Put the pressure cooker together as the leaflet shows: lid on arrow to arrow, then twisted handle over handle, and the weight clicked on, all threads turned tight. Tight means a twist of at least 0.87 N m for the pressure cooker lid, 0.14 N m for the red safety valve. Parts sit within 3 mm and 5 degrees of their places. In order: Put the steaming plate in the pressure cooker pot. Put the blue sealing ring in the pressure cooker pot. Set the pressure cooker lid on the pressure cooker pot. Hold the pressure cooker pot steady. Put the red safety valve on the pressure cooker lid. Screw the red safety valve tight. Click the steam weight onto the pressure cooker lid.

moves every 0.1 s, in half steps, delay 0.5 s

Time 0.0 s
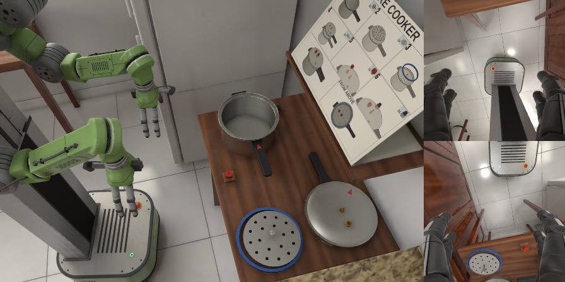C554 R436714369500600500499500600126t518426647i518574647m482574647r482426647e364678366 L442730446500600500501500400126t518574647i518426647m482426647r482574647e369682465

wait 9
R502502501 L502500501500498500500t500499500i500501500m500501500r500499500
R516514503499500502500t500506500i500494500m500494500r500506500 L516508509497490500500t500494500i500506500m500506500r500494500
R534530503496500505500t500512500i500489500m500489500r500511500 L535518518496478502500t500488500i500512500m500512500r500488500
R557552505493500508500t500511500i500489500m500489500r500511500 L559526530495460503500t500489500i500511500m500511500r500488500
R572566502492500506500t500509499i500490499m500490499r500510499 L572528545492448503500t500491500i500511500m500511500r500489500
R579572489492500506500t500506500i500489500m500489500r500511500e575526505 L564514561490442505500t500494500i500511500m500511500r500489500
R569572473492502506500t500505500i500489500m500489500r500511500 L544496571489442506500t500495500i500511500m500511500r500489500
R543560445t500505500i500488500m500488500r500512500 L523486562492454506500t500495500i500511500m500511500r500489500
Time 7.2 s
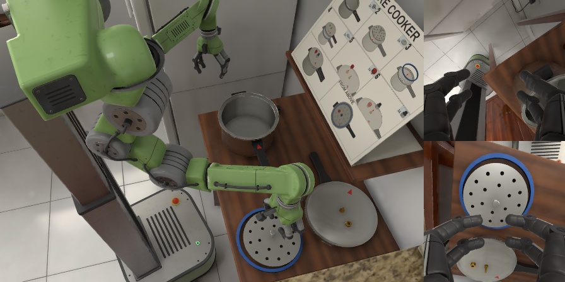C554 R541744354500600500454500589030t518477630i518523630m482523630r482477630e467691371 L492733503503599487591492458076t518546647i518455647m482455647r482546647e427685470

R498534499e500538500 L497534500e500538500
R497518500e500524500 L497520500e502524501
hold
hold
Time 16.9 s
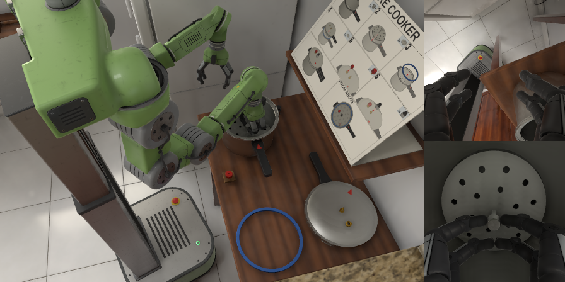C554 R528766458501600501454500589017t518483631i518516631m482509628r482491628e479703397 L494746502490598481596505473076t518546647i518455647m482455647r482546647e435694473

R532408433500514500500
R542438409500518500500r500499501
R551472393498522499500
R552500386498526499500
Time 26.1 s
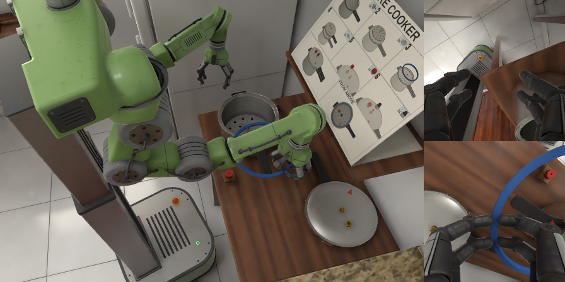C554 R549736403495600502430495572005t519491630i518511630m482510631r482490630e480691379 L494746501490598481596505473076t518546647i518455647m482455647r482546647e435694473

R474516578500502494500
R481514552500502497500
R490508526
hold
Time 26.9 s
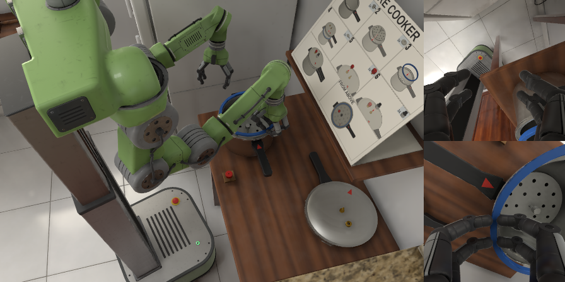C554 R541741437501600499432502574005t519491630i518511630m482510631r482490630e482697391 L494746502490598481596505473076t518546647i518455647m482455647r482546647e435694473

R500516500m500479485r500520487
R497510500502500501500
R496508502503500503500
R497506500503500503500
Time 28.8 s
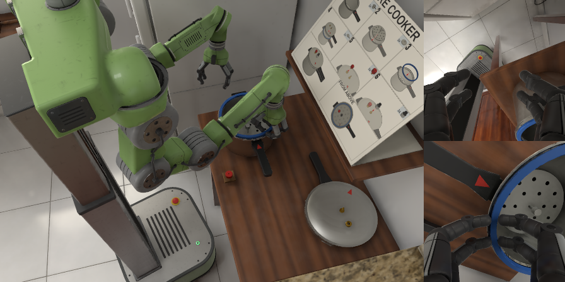C554 R541746438500600501432499574009t519488630i518513631m482513631r482488631e481699390 L494746501490598481596505473076t518546647i518455647m482455647r482546647e435694473

R498466499
R498478499
hold
R498500499
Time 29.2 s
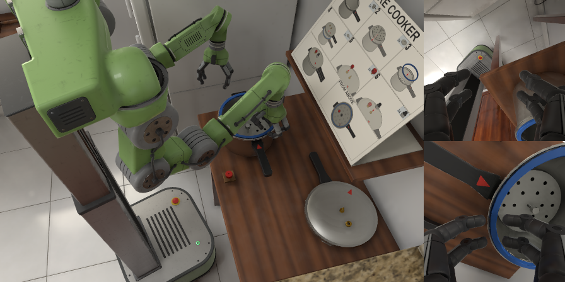C554 R541741438500600501432499574023t519481630i518519631m482519631r482480631e482697391 L494746501490598481596505473076t518546647i518455647m482455647r482546647e435694473

hold
hold
Rt500494506i500506506m500506506r500494506
Rt500480514i500523515m500523515r500477515
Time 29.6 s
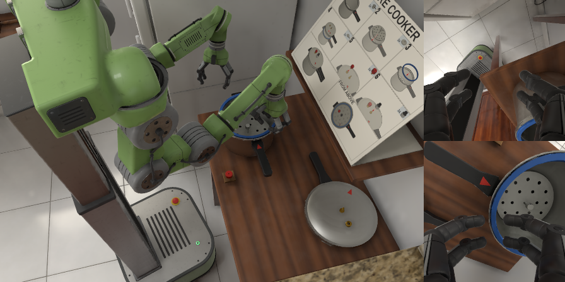C554 R541736438500600501432499574024t519480630i518520631m482520630r482480631e482694391 L494746501490598481596505473076t518546647i518455647m482455647r482546647e435694473

Rt500461516i500541516m500542516r500459516
Rt500456510i500545509m500546509r500455509
Rt500468502r500469501
Rt500483498i500516498m500515498r500484498
Rt500494499i500505499
hold
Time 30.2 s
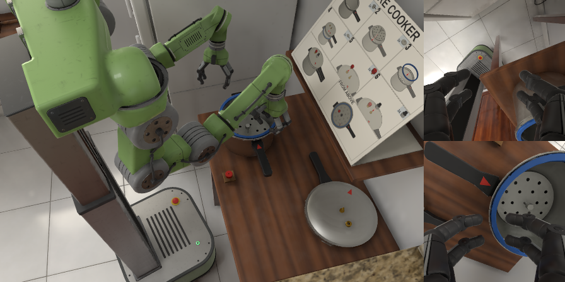C554 R541736438500600501432499574051t519467641i518534642m482534642r482466642e482694391 L494746501490598481596505473076t518546647i518455647m482455647r482546647e435694473

R501498496501498498500t500505500i500498500m500497500r500503500 L503500500500498500500
R513492482505486494500t500513500i500492500m500491500r500509500 L523502501498484499500
R527486466509472489500i500489500m500488500r500511500 L546504503498468496500
R547490446513456482500t500509500i500489500m500489500r500511500 L570506502497450495500
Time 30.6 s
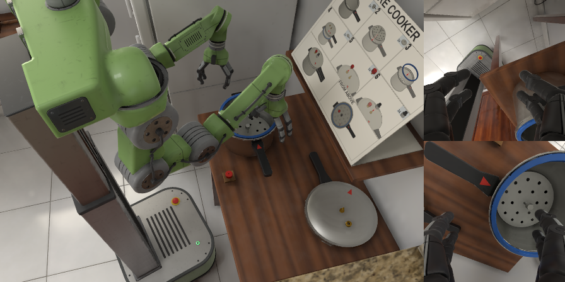C554 R541736438500600501432499574126t519426647i518573647m482573647r482426647e482694391 L494746501490598481596505473076t518546647i518455647m482455647r482546647e435694473

R561500431514442475500t500506500i500490500m500489500r500511500 L582508497494442495500
R564510423512436471500t500505500i500490500m500489500r500511500 L568508486494450495500
R564522423509436468500t500505500i500490500m500489500r500510500 L544506477497466495500
R560544428506440468500t500505500i500490500m500489500r500510500 L520502483498482496500
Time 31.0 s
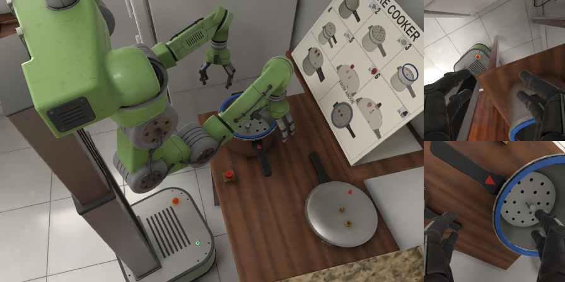C554 R544734434504600505425499566113t519437647i518566647m482565647r482434647e481695389 L499747502493598479599504484076t518546647i518455647m482455647r482546647e438695475

R554568433505444470500t500507500i500489500m500488500r500511500
R540588442501452477500t500508500i500489500m500488500r500511500e492526479
R525594450500462484500t500508500i500489500m500489500r500511500 L498500499
R513578458499474489500t500508500i500490500m500495500r500505500e496532489 Le502498501
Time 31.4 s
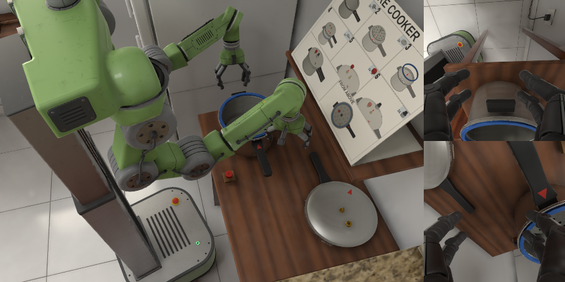C554 R559737420517597519404512526093t519444647i518553647m482551647r482447647e479700381 L514749500503597475598501519076t518546647i518455647m482455647r482546647e445700478

R506552468499482492500t500508500i500495500m500496500r500505500
R499524483t500508500i500496500r500504500
R497506495t500502499i500495499m500494499r500506499
R497500500t500509498i500483496m500484496r500517496
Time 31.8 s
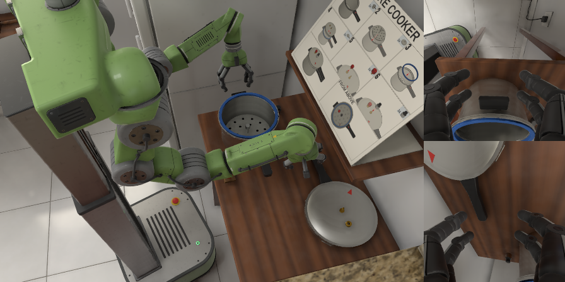C554 R568754407523593530404527491071t519453647i518541647m482538647r482460647e478705376 L515749499505597475598500522076t518546647i518455647m482455647r482546647e445701478

Rt500504500i500500499m500501500r500500499
Ri500504501m500505501r500496501
hold
Ri500504501
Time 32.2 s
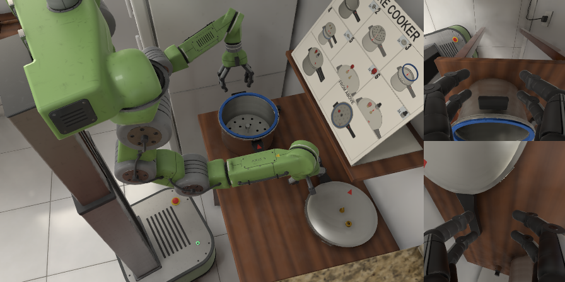C554 R569761403524592532406530483056t519462647i518534647m482533647r482466647e477709375 L515749499505597475598500522076t518546647i518455647m482455647r482546647e445701478

L497498500
R496498502 L496498502
R495498503 L492500503 B501499499
R493498508 L490500505 B502497498
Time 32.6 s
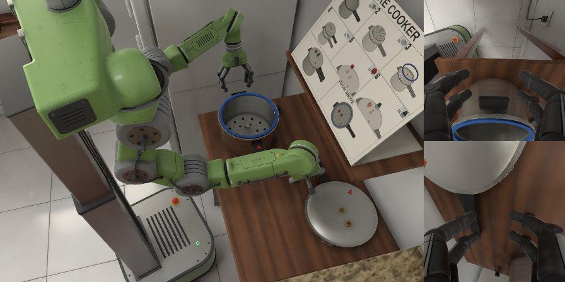C554 R569761403524592531406530484050t519466647i518532647m482533646r482467647e477709375 L515749499505597475598500522076t518546647i518455647m482455647r482546647e445701478

R493500508 L489498506 B502497498
R493500508 L489498506500498500500 B502496497
R491500511 L485500508 B503496497
R488498514500498500500 L484500510 B503495496
R488500514 L482498511500498500500 B503495496
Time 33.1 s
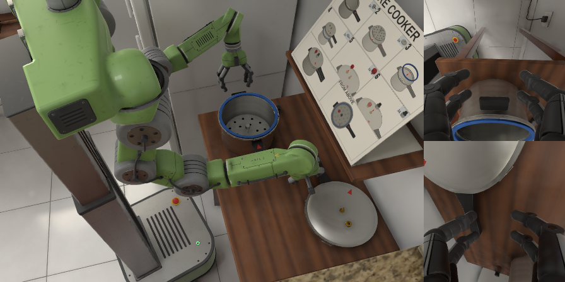C554 R569761404524592531406530484052t519466647i518534647m482534647r482466647e477709375 L515749499505597475598500521076t518546647i518455647m482455647r482546647e445701478

R487498515500498500500 L481498513 B503494496
R487498515 L479498511 B504494496
R487498515500498500500 L479500511500498500500 B504494495
R486500517 L481500513 B504494495
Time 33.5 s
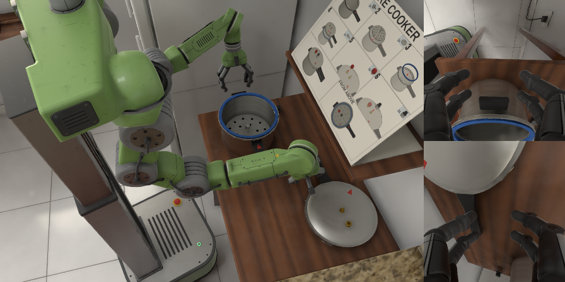C554 R569761404524592531406530484052t519466647i518534647m482534647r482466647e478709374 L515749499505597475598500521076t518546647i518455647m482455647r482546647e446701477

R484500518500498500500 L480498514500498500500 B504494495
R486498519 L478498513500498500500 B504493495
R487496518501496498500 L477500514500498500500 B504493495
R487498515 L480500514 B504494495
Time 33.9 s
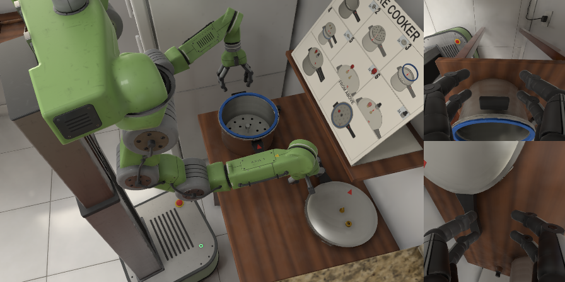C554 R569761403524592531406530484052t519466647i518534647m482534647r482466647e478710372 L515749499506597474598500522076t518546647i518455647m482455647r482546647e447701475

R487500515502498501500 L481498513500498500500 B504494495
R486500517 L481500513 B504494496
R487498515500498500500 L482500511500498500500 B503495496
R489498512 L485498508 B503496496
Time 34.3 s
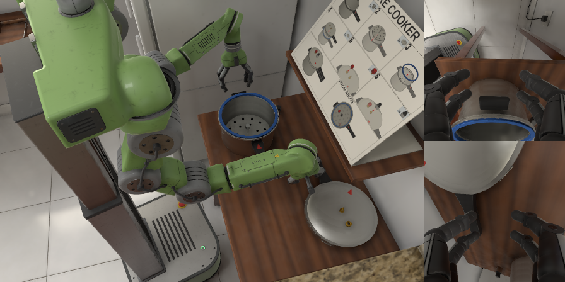C554 R569761403525592531406531484052t519466647i518534647m482534647r482466647e478710369 L515749499506596474598500522076t518546647i518455647m482455647r482546647e448701473

R491498511 L485498508 B503496497
R492498509 L486498507 B502496498
R493500508500498500500 L489500506502498501500 B501497498
R493500505 L492500503 B501498498
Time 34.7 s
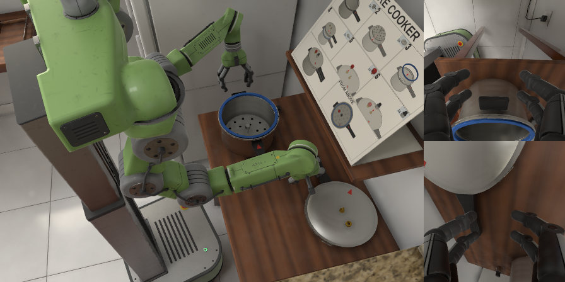C554 R569761403524592531406530484052t519466647i518534647m482534647r482466647e479710367 L515749499506596474598500522076t518546647i518455647m482455647r482546647e449702471

R493498505 L493498502 B501498498
Re502518501 L496498502e498500499
hold
hold
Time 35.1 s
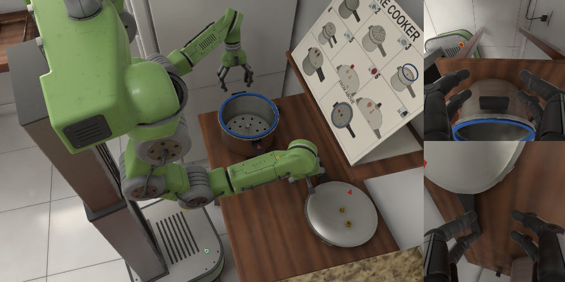C554 R569761403524592531406530484052t519466647i518534647m482534647r482466647e479710366 L515749499506597475598500522076t518546647i518455647m482455647r482546647e450701470

hold
L497500500
hold
hold
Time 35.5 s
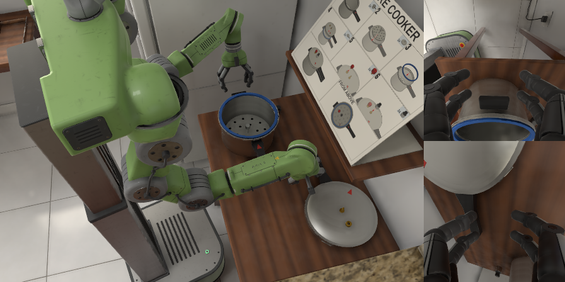C554 R569761403524592531406530484052t519466647i518534647m482534647r482466647e479713365 L515749499505597475598500522076t518546647i518455647m482455647r482546647e450701469

R498500499
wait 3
R522510506497496503500
R546520511493492508500
R568522517494488513500
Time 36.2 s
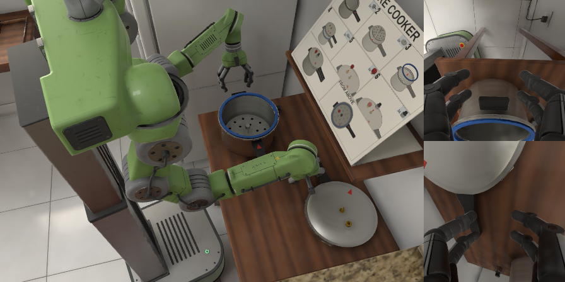C554 R569761403524592531406530484052t519466647i518534647m482534647r482466647e479713365 L515749499505597475598500522076t518546647i518455647m482455647r482546647e450701469

R575518518494490519500
R562512511496498529500
R541510504495504533500
R518518500496504526500
R504524498498502514500
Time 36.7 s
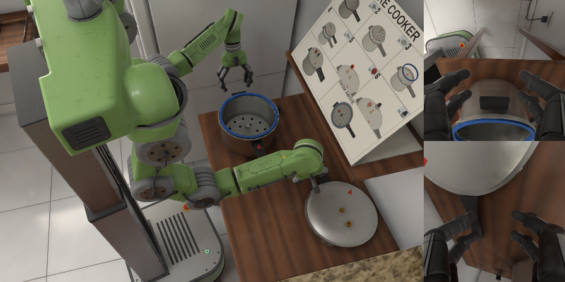C554 R576764405519594529406526479052t519466647i518534647m482534647r482466647e492711369 L515749499505597475598500522076t518546647i518455647m482455647r482546647e450701469

R497518497498502506500
hold
hold
hold
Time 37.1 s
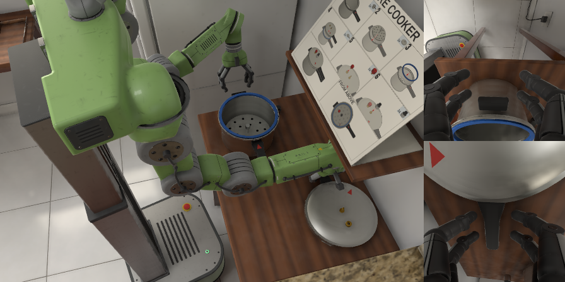C554 R587768408498596526403504477052t519466647i518534647m482534647r482466647e514702373 L515749499505597475598500522076t518546647i518455647m482455647r482546647e450701469

R500500500t500503500i500497500m500497500r500503500 L502504483
Rt500509500i500491500m500492500r500509500 L505510467
Rt500512500i500488500m500488500r500512500 L506510466
R498498499501498498500t500513500i500488500m500488500r500513500 L504506471
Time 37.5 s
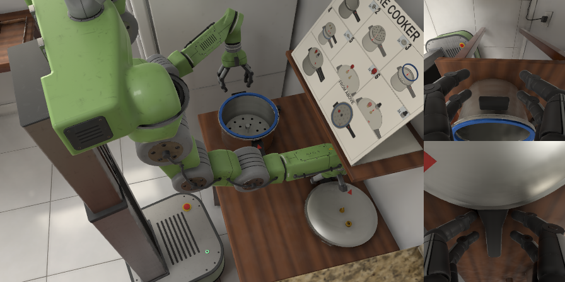C554 R587771407494597525402500478052t519466647i518534647m482534647r482466647e516701374 L515749499505597475598500522076t518546647i518455647m482455647r482546647e450701469

Rt500499500i500499500m500488500 L502502483
Rt500507497i500489496m500492497r500509497
Rt500519493i500473490m500477491r500524490
Rt500530487i500461481m500464481r500538480
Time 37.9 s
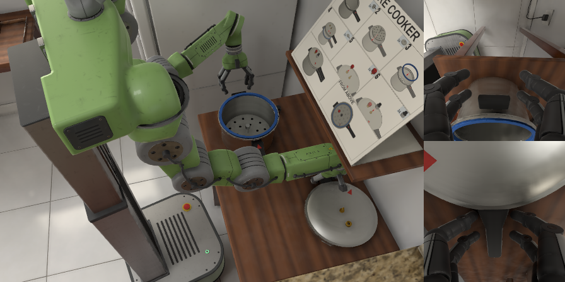C554 R587772407494597525402500478041t519472647i518529647m482529647r482471647e516701374 L516751495505597475598500521076t518546647i518455647m482455647r482546647e449703467

R498498499500502500500t500531486i500458479m500461480r500541478
R497494500498502499500r500540479
R493484499488502495500t500530487r500539480
R487472497479504487500
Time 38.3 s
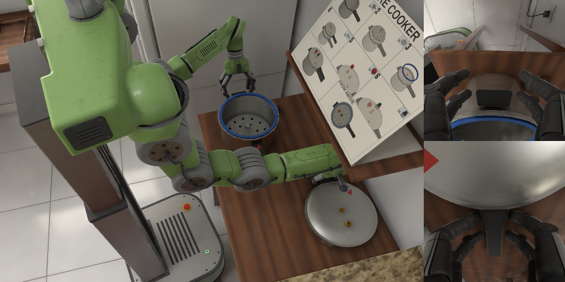C554 R587771407494597525403500477038t519473647i518527647m482524647r482475648e516701374 L517751492505597475598500521076t518546647i518455647m482455647r482546647e449704466

R468470491475508470500
R447472485474512456500
R426466481474518451500
R421448481477522451500
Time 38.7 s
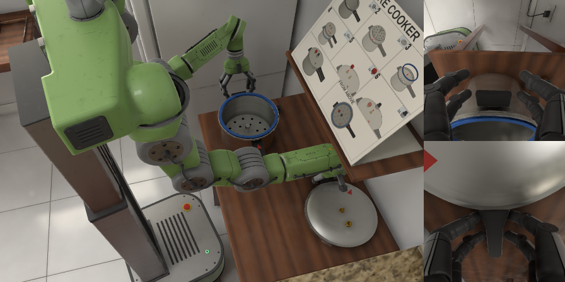C554 R587771407496597522402501478035t519475647i518526647m482524646r482477646e515702374 L517752492505597475598500522076t518546647i518455647m482455647r482546647e449704466

R421428487486526461500
R423414494494532473500
R434408503504536490500
R444406509511536502500
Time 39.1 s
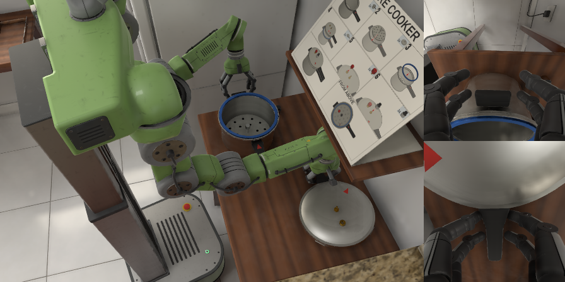C554 R580766404519598508403520484035t519475647i518526647m482524646r482477646e491710372 L517752492505597475598500521076t518546647i518455647m482455647r482546647e449704466

R458418511512530508500
R470440511509522511500
R485468505503512508500
hold
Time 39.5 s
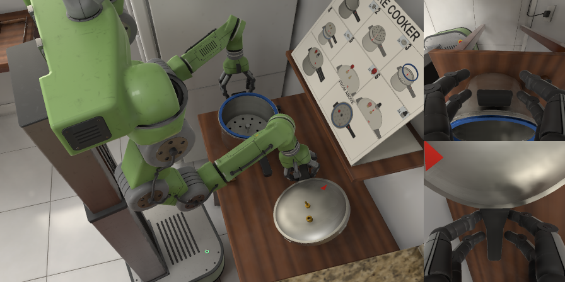C554 R563751401544590495410544503035t519475647i518527647m482524646r482477646e472711364 L516751492505597475598500521076t518546647i518455647m482455647r482546647e449704466

hold
R497498500496500502500
hold
R497496500496502502500i500457477r500538481
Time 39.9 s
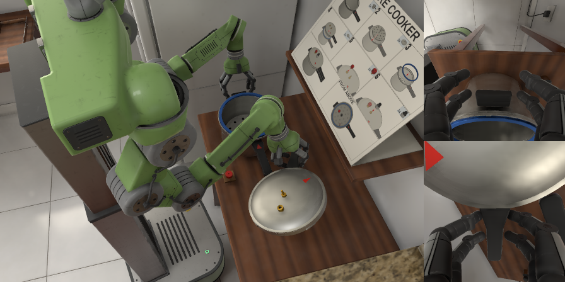C554 R555736404539592497411538525035t519476646i518527647m482524646r482477646e472707365 L517752492505597475598500521076t518546647i518455647m482455647r482546647e449704466

R498492506500512503500
R497486513505524504500
R497482521509536505500
R496480529512546505500
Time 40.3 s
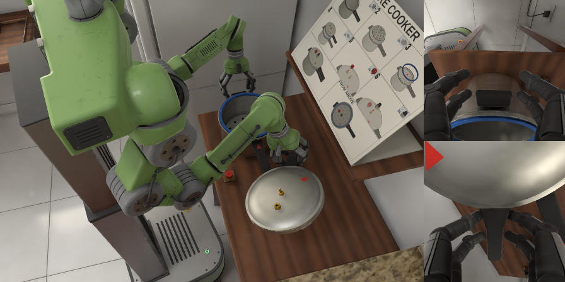C554 R555736404538592497411538526035t519476647i518527647m482524646r482477646e473707365 L517752492505597475598500521076t518546647i518455647m482455647r482546647e449704466

R496480531513552506500
R496482531513552506500
R496484531513552506500
R496486531513552506500
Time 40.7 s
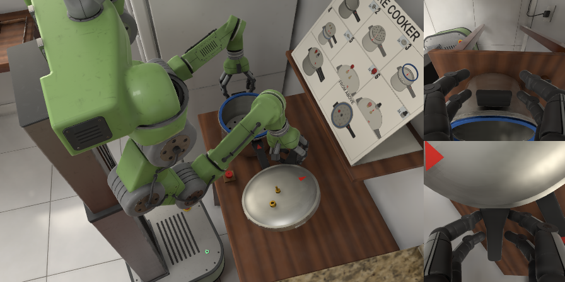C554 R555734406536593496416534542035t519475647i518527647m482524646r482477646e476706368 L517751492505597475598500522076t518546647i518455647m482455647r482546647e449704466

R499488531513552506500
R501492533513552506500
R499496534512552505500
R498500533510552506500e524488527
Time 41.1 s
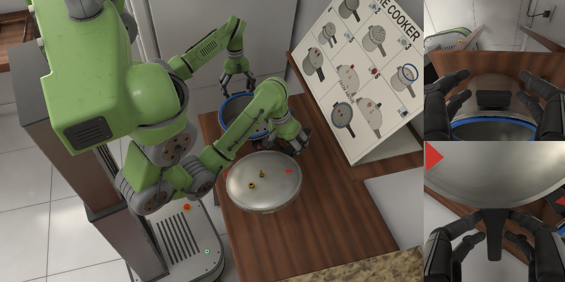C554 R555731413532595494435526571035t519475647i518527647m482524646r482477646e482705373 L517752492505597475598500522076t518546647i518455647m482455647r482546647e449704466

R499504534512552505500e523486525
R499506534512552505500e521486524
R498508533512552505500e520488523
R498508533510552504500e520488523
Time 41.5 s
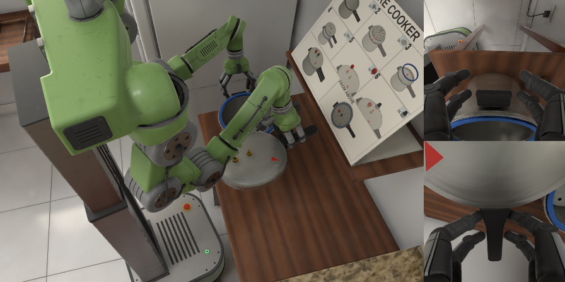C554 R555729420527596493468516593035t519475647i518527647m482524646r482477646e487704379 L517751492505597475598500522076t518546647i518455647m482455647r482546647e449704466

R499512531510552504500e520490523
R499512531510550504500t500529487m500461480r500537482e518490521
R499508526509540505500
R498504517507528504500
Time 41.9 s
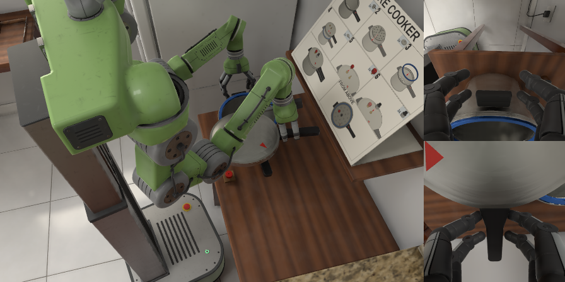C554 R555731427523597492507507600035t519475647i518527647m482524646r482477646e491702384 L517752492505597475598500522076t518546647i518455647m482455647r482546647e449704466

R499500507506514502500
R497496500503504503500
R497494497
R497496497505500504500
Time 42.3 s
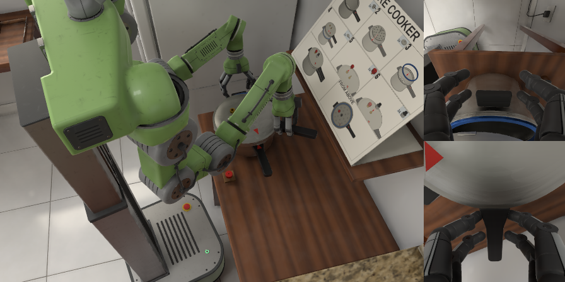C554 R555734435519598490543501590035t519475647i518527647m482524646r482477646e494701389 L517752492505597475598500522076t518546647i518455647m482455647r482546647e449704466

hold
R498496499503500505500 L498498499
R498496499503498505500
hold
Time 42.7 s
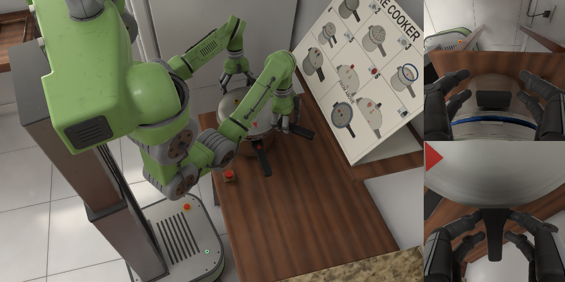C554 R555735436518598489552500586035t519475647i518527647m482524646r482477646e494701390 L517752492505597475598500522076t518546647i518455647m482455647r482546647e449704466

R498496499505500504500
hold
hold
R498506499503502505500 Lt500498500i500503500m500503500r500497500
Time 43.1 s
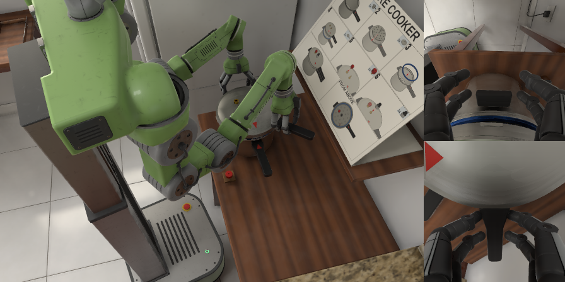C554 R555735436517598490552500586035t519475647i518527647m482524646r482477646e494701390 L517751492505597475598500522076t518546647i518455647m482455647r482546647e449704466

R498516499505504507500 Lt500495500i500504500m500504500r500495500
R500524497 Li500504500m500504500
R498524499 Lt500493499i500511499m500511499r500489499
R497518497502500501500 Lt500499500i500501500m500501500r500499500
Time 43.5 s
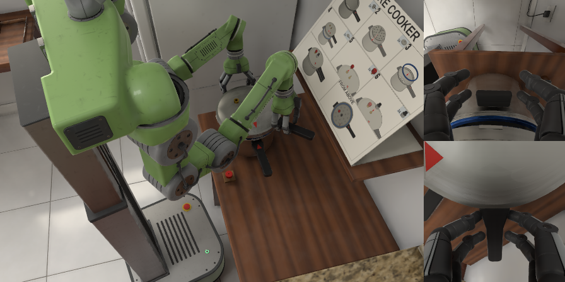C554 R555735436517598491551499586035t519475647i518527647m482524646r482477646e495701389 L516751492505597475598500522076t518546647i518455647m482455647r482546647e449704466

R496508499500500500500 Li500499500m500499500
R496504499500500497500 Lt500502500
R497500500498500496500
R497500500497500495500
